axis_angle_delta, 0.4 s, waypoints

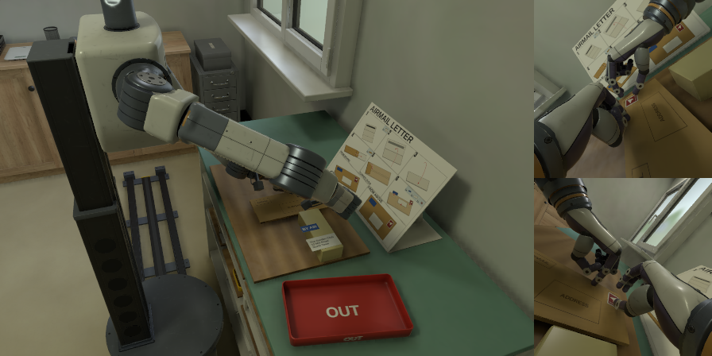R 537 -90 58, 3 58 -81, 6 81 58, 20, tips 15 29 125, 24 64 126, 7 64 126, -10 40 66, -21 39 59. L 486 -60 38, 43 -1 -90, -90 0 -43, 0, tips 21 -44 80, 18 -42 122, 7 -44 74, -10 -40 66, -23 -38 59. Base. Camera 58 -1005 854, 27 76 -60, 95 -32 2

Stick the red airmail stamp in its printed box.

right position: 0.0 -0.7 -0.7; rotation: 0.99 -0.05 0.10 8.4; thumb: 0.0 -0.1 0.0; middle: 0.0 0.0 0.0; ring: 0.0 0.0 0.0; little: 0.1 0.0 -0.1
left position: 0.1 0.2 -0.5; rotation: 0.68 0.73 0.10 0.4; thumb: 0.0 0.0 0.0; index: -0.2 -0.2 0.0; middle: 0.0 0.0 0.0; ring: 0.0 0.0 0.0; little: 0.0 0.0 0.0
base: 0.0 0.0 0.0
